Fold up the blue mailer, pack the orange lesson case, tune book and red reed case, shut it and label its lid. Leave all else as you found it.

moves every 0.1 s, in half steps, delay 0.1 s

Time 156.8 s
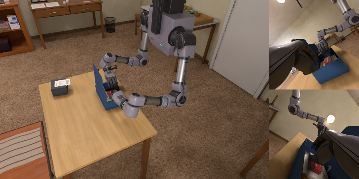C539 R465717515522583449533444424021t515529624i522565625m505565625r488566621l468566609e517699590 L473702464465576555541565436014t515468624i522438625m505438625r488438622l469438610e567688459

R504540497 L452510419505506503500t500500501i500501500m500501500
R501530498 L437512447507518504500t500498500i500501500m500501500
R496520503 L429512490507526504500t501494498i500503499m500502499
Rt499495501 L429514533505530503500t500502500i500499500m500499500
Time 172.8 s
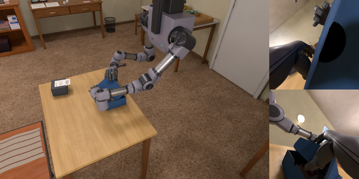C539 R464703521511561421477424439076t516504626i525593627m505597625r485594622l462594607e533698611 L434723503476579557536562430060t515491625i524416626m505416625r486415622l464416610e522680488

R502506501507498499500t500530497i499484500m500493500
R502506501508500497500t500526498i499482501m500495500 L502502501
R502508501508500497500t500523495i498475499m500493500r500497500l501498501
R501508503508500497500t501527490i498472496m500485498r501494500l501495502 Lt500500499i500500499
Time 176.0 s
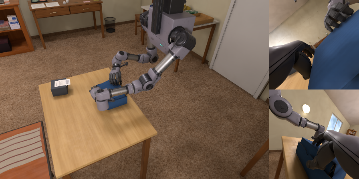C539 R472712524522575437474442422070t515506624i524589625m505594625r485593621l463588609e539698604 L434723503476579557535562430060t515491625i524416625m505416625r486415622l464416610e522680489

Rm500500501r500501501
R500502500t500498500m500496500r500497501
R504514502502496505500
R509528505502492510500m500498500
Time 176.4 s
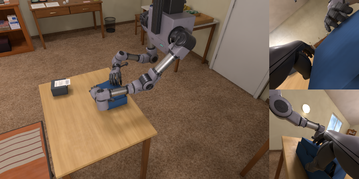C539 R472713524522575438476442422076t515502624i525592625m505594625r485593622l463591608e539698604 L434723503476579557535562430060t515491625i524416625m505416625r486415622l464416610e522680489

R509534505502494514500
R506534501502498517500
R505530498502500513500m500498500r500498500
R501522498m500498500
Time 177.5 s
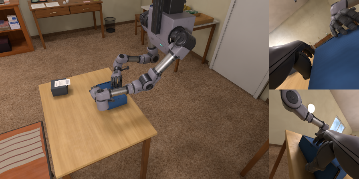C539 R473721524515578439485441421076t515502624i525592625m505593625r485594622l463591608e541698604 L434723503476579557535562430060t515491625i524416625m505416625r486415622l464416610e522680489

R505468503500500500500t500503500i500497500m500499500r500499500l500498501 L487470491
R507448504492494503500t500507501i500496501m500499500r500499500 L493448483500498500500
R509438509487488504500t500502500i500498500m500498500r500498500 L507432477500494500500
R511434513484484505500i500499500m500498500r500498500 L517428475
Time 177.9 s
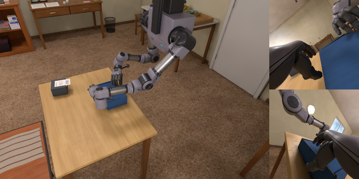C539 R475712525515576436488438423069t515506624i524589626m505591625r485591622l463590609e540698608 L433715500475579556536561430060t515491625i524416625m505416625r486415622l464416610e524681488

R502438513484486505500t500501500l500499500 L523432469t500499500i500502500m500502500r500502500
R457464514486504506500t500506500i500496500m500496500r500497500l501495501 L542450450502498501500t500496500i499505500m500505500r500505500l501503500
R409492518486522509500t500509500i499493500m500493500r501493500l502493500 L565470435501494503500t500492500i499509500m500509500r501508500l501507500
R390504522488532510500t500511500i499490500m500490500r501490500l502491500 L582482430502492501500t500490500i499510500m500510500r501510500l502509499
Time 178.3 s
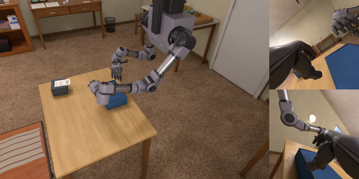C539 R472702527515570430494430429066t515507624i524588625m505588625r485589622l463587609e533698616 L438702493473579556538562431057t515490625i524418625m505418625r486417622l464417610e528684485

R385506522488534510500t500511500i499489500m500489500r501490500l502491500 L583484431502492501500t500489500i499511500m500511500r501511500l502509499
R383508518488534510500t500510500i499489500m500489500r501490500l502491500 L580482429502492501500t500490500i499511500m500511500r501511500l502509500
R383508518490534511500t500508500i499490500m500490500r501489500l501495500 L578480428502492501500t500490500i499511500m500511500r501511500l502509500
R384508519490534511500t501506499i500496499m500498499r501493500l501495500 L581482427502492501500t500491500i500505500m500505500r500505500l501505500
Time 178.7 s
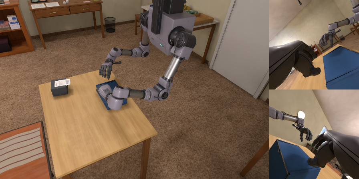C539 R443703532491563423483422439037t515521624i523573625m505573625r487575622l466574610e516695628 L458697476468578554542562434027t515476625i522433625m505433626r487432622l467430609e552689468

R386508520490534511500t500498500i500499500m500499500r500499500l500499500 L580482429501494503500t500495500i500504500m500504500r500504500l501505500
R384508519490534511500t500499500i500499500m500498500r500499500l501497500 L580482429501494503500t500499499l501504500
R383508518490534511500t500502500i500499500m500499500r500498500 L577482430504492502500t500493498i500505499m500503499
R384508519490534511500t501517496i499492498m500496499 L578482428504492502500t499498500i500501500m500500499
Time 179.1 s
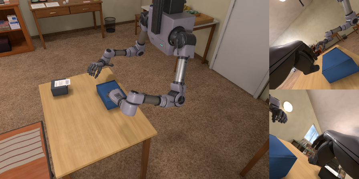C539 R417703536468555423475417451032t515523624i523570625m505570625r487570622l467571610e505693627 L475693460464577552544563436016t516469624i522439625m505439626r488438622l469437609e575683451

R383508518490536511500t500501500i500499500m500499500 L573482432502492501500i500499500
R383508518490536511500t500503500i500498500m500498500 L547488457m500499500
R390508517493532510500t500493502i500503501m500500501 Lt500501500
R429504515496520507500t500496501
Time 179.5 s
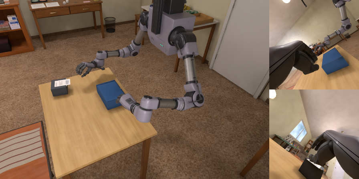C539 R395704539448547429471412463023t515529623i522567625m505568625r487568622l467570610e495692622 L488690449461577551547564439013t515467625i522439625m505438625r488438622l469437609e588673441

hold
R502504501500502500500
hold
hold
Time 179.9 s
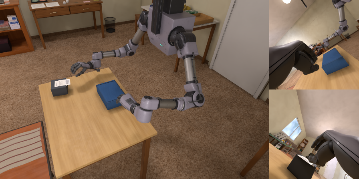C539 R386705541440544433471410467027t515526624i522568625m505568626r487568622l467570610e490690620 L488690449461577551547564439014t515468624i522439625m505438625r488438622l469437609e588673441

hold
hold
L501500498
L501500498
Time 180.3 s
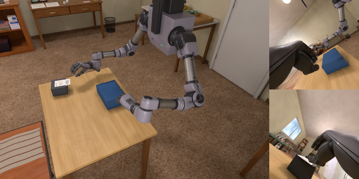C539 R385705541440544433471410467027t515526624i522568625m505568626r487568622l467570610e490690620 L487690449461577551547564439014t515468624i522439625m505438625r488438622l469437609e588673441

hold
hold
R484530487
R468556474
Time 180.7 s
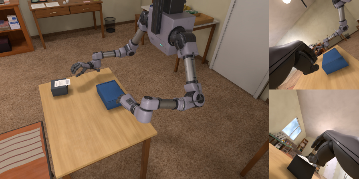C539 R384707541440544433471410467027t515526624i522568625m505568626r487568622l467570610e488690618 L488690449461577551547564439014t515468624i522439625m505438625r488438622l469437609e588673441

R461550466 L499500497
R464528465
R470514466
R474504471
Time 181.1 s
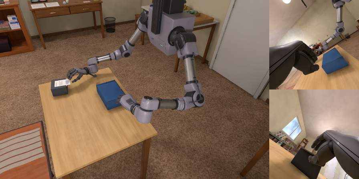C539 R377715533440543433471410467027t515526624i522568625m505568626r487568622l467570610e478686606 L488690449461577551547564439014t515468624i522439625m505438625r488438622l469437609e588673441

R486500484
R496500495
hold
R500500500t500501500i500499500m500498500r500498500l500498500
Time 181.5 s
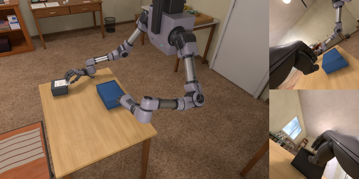C539 R375715531440544433471410467027t515526624i522568625m505568626r487568622l467570610e476685604 L488690449461577551547564439014t515468624i522439625m505438625r488438622l469437609e588673441

Rt500504500i500496500m500495500r500495500l501495500
Rm500494500r500495500l501495500
Rt500504500i500496500m500494500r500494500l501495500
Rt500504500i500496500m500494500r500494500l501494500
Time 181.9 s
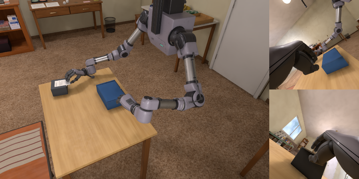C539 R375715531440544433471410467019t515529624i522564625m505562626r488563622l468564610e476685604 L488690449461577551547564439014t515468624i522439625m505438625r488438622l469437609e588673441

Ri500496500m500494499r501494500l501494500
Rt500503500i500496500m500494499r501494500l501494500
Rt500504500i500496500m500495500r501494500l501494500
Rt500504500i500495500m500496500r501494500l501494500
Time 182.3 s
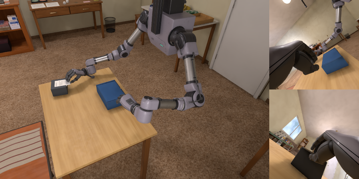C539 R375715531440544433471410467010t515533624i522560625m505555625r488556622l470558610e476685604 L488690449461577551547564439014t515468624i522439625m505438625r488438622l469437609e588673441

Rt500504500i500495500m500496500
Rt500504500i500495500m500501500
Rt500504500i500495500
Rt500505500i500496500
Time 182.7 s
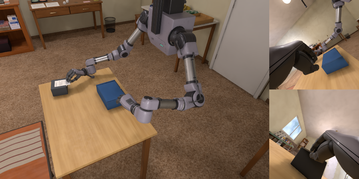C539 R375715531440544433471410467002t515537624i521554626m505554626r489552622l471553610e476685604 L488690449461577551547564439014t515468624i522439625m505438625r488438622l469437609e588673441

Rt500505500i500499500
Rt500504499i500497499m500499500r500497499l500498500
Rt501509497i499494498m500497499l501496500
Rt501513495i499490496m500496498r500495498
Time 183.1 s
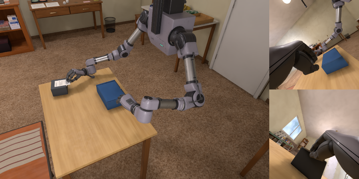C539 R375715531440544433471410467000t515539625i521554626m505555626r489552623l471551610e476685604 L488690449461577551547564439014t515468624i522439625m505438625r488438622l469437609e588673441

Rt501515494i499490496m500496498
R500500500t501513495
R500492500i499490496
R500480500
